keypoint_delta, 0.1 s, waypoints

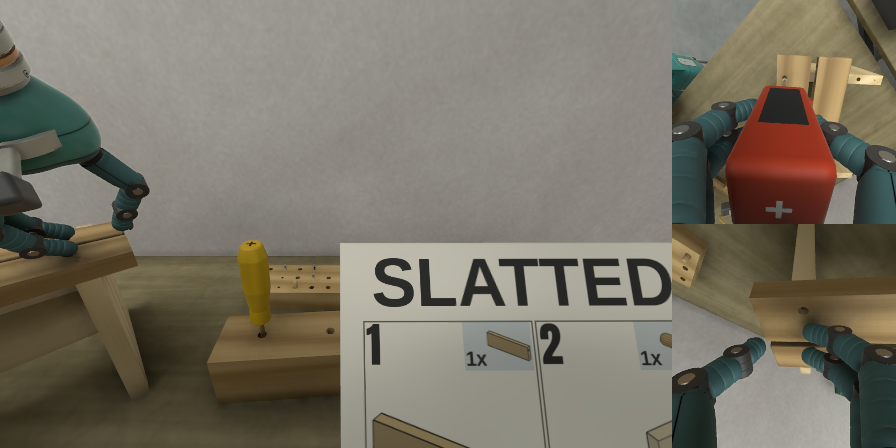R -255 97 230, -25 85 46, -76 13 -64, 30, tips 0 -24 146, 12 23 146, -12 22 147. L -430 -52 32, 0 100 -3, -70 2 71, 35, tips 0 25 144, 12 -27 146, -12 -27 146. Base. Head 0 22. Camera 1069, 0 37 93, 100 0 0

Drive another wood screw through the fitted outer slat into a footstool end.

R499505500505501502497503494t500500500i500512504m500501500 L499505500513500490491500510t500457475i500539482m500540480 B500500500 E504500
